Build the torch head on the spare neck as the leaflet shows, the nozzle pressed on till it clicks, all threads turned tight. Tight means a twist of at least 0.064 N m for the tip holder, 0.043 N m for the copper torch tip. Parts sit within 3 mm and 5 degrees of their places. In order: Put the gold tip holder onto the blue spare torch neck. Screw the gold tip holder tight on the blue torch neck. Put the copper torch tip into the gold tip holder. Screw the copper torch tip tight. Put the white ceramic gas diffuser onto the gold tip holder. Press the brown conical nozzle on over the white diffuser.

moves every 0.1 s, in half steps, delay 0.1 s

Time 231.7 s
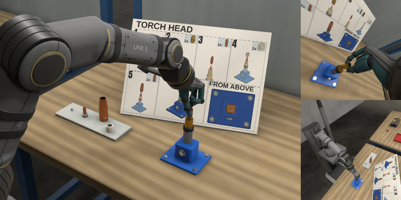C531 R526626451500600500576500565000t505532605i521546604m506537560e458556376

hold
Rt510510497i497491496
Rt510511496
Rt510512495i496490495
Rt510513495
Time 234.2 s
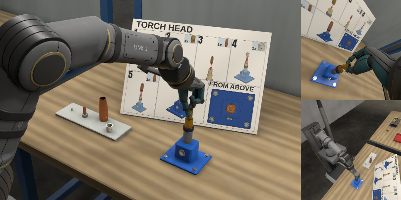C531 R526626451500600500576500565000t508530605i518548605m506537560e458556376

Rt509514495
hold
Rt504499500i498502500
Rt503496500i498505500
hold
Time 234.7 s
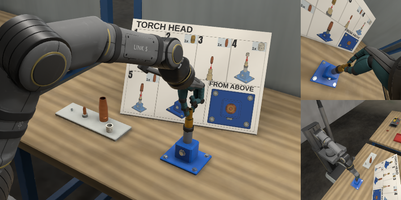C531 R526627451500600500576500565004t512528605i514551605m506537560e458556376

Rt497497500i503503500
Rt492500500i508500500
Rt489504500i511497500
Rt491506500i508495500
Rt497508499i502493499
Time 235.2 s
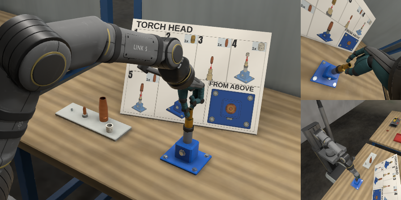C531 R526626451500600500576500565006t505526605i522553605m506537560e458556376

Rt506511498i497489497
Rt510513497i494487496
Rt512508498i496491497
Rt511508498i496492497
Rt511509498
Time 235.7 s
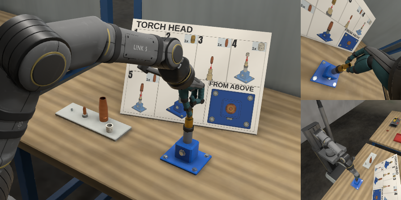C531 R526626451500600500576500565000t505532605i521546605m506537560e458556376

Rt510510497i496491496
Rt510511496
Rt510512495i497490495
Rt510513495i498489495
Rt509514495
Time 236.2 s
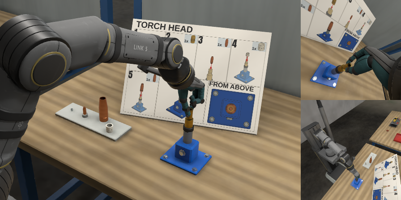C531 R526627451500600500576500565001t508529605i517549605m506537560e458556376

hold
Rt504500500i498501500
Rt504497500i498504500
Rt503496500i498505500
Rt499497500i501504500
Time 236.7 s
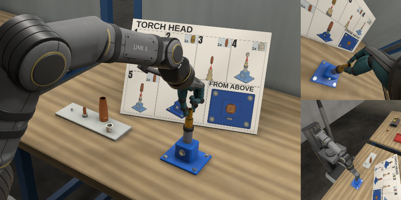C531 R526626451500600500576500565006t513527605i513552605m506537560e458556376

Rt493499500i505501500
Rt489503500i509498500
Rt489505500i510495500
Rt495507499i506494499
Rt503510499i499491498
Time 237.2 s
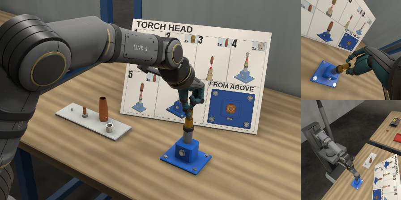C531 R526626451500600500576500565005t503528605i523552605m506537560e458556376

Rt509513498i494487497
Rt510512497i494487496
Rt511508498i496492497
hold
Rt511509497
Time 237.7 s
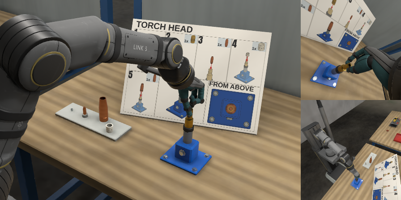C531 R526626451500600500576500565000t505531605i519547605m506537560e458556376

Rt511511497
Rt510512496i497490496
Rt510513495i497489495
Ri497489495
Rt509514495
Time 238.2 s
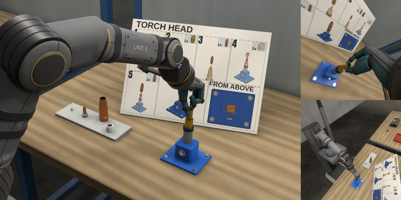C531 R526626451500600500576500565002t509529605i516549605m506537560e458556376

hold
Rt504498500i499503500
Rt503496500i499505500
Rt501496500
Rt496498500i504502500
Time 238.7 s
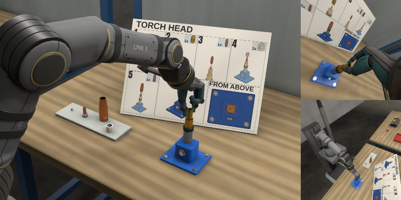C531 R526627451500600500576500565007t514526605i513553605m506537560e458556376

Rt490501500i508499500
Rt488504500i510496500
Rt492506499i507495499
Rt500508499i502493499
Rt507512498i496489497
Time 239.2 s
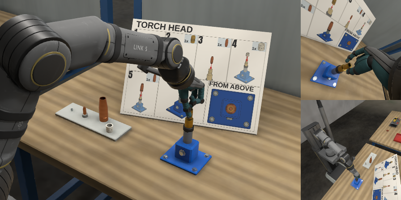C531 R526626451500600500576500565003t502529605i523550605m506537560e458556376

Rt510513498i494487496
Rt511509499i496491497
Ri497492497
Rt511509497
Rt510510496i496491496
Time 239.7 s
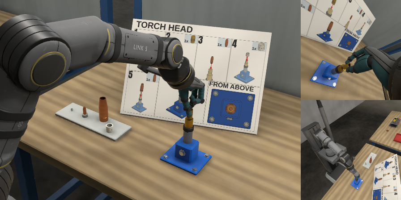C531 R526626451500600500576500565000t506531605i520547605m506537560e458556376

Rt510511496
Rt510512495i497490495
Rt510514495i498489495
Ri499488495
hold
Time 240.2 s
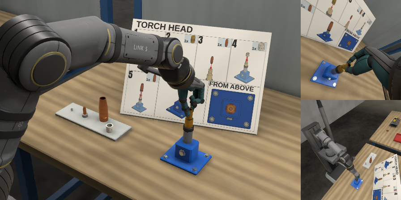C531 R526627451500600500576500565002t510529605i515550605m506537560e458556376

Rt503499500i498501500
Rt503496500i499504500
Rt502496500i499505500
Rt497497500i502503500
Rt492500500i507501500
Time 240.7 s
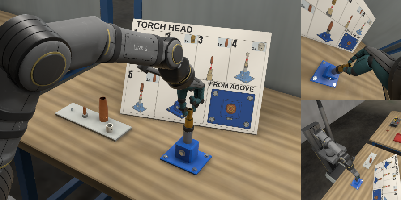C531 R526627451500600500576500565008t514525605i513554605m506537560e458556376

Rt489503500i510497500
Rt490505500i509495500
Rt497507499i504493499
Rt504511499i498490498
Rt510514497i495487496
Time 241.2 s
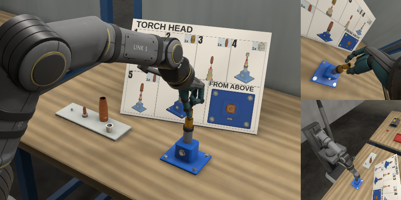C531 R526626451500600500576500565000t503530605i524549605m506537560e458556376

Rt512509498i495491497
hold
hold
Rt510510497i496491496
Rt510511496
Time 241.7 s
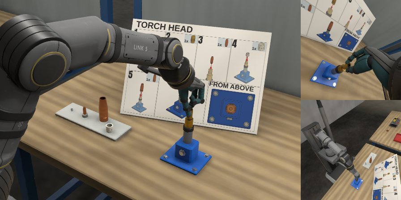C531 R526626451500600500576500565000t507530605i520547605m506537560e458556376

Rt510512495
Rt510513495i498489495
Rt509514495i498488495
hold
Rt504500500i498501500
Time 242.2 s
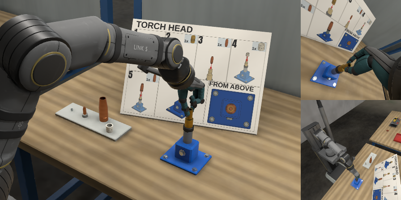C531 R526627451500600500576500565002t511529605i515549605m506537560e458556376

Rt503498500i499503500
Rt502496500i499505500
Rt499497499i500504499
Rt494499500i505502500
Rt490502500i509498500
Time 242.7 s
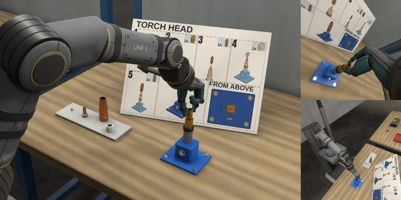C531 R526627451500600500576500565009t513525605i513554605m506537560e458556376

Rt489505500i510495500
Rt493506500i506494500
Rt501509499i500492498
Rt508512498i495488497
Rt511513497i495487495
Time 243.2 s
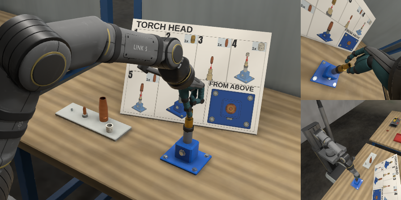C531 R526627451500600500576500565000t503531605i522547604m506537560e458556376

Rt511508498i496492497
Rt511508498
Rt511509497i496491496
Rt510511497
Rt510512496i497490496
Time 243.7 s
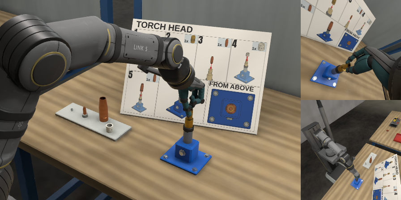C531 R526626451500600500576500565000t507530605i519548605m506537560e458556376

Ri497490495
Rt510513495i497489495
hold
Rt508515495
Rt503499499i499502500
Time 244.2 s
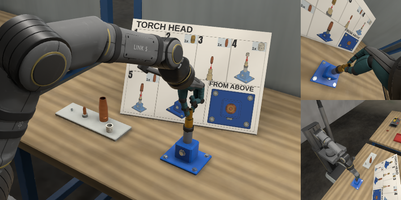C531 R526627451500600500576500565003t511528605i513550605m506537560e458556376

Rt502496499i499505500
hold
Rt497498500i503503500
Rt492500500i508500500
Rt489504500i511497500
